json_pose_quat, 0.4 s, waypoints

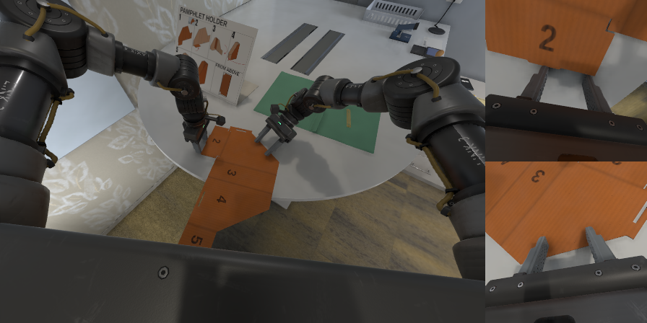R 549 -22 1067, -42 59 -69, 81 58 0, 61. L 539 214 1063, 3 4 -100, -99 16 -3, 56. Base. Head 6 57. Camera 115 9 1620, 54 6 -84, 11 -99 0
{"right": {"position": [0.549, -0.022, 1.067], "rotation": [0.352, -0.418, -0.817, -0.182], "gripper": 0.061}, "left": {"position": [0.539, 0.214, 1.063], "rotation": [0.024, -0.649, 0.760, 0.004], "gripper": 0.056}, "base": [0.000, 0.000, 0.000], "head": [0.108, 0.998]}

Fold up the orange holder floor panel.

{"right": {"position": [0.549, -0.023, 1.052], "rotation": [0.345, -0.422, -0.819, -0.177]}, "left": {"position": [0.540, 0.209, 1.067], "rotation": [0.020, -0.663, 0.748, -0.041]}, "head": [0.111, 0.997]}
